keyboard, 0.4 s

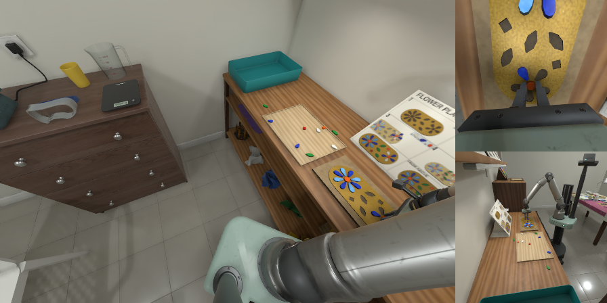R 599 611 116, 0 100 0, 83 0 56, 18. Base. Camera 640, 0 82 57, 100 0 0

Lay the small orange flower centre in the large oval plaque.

> z15
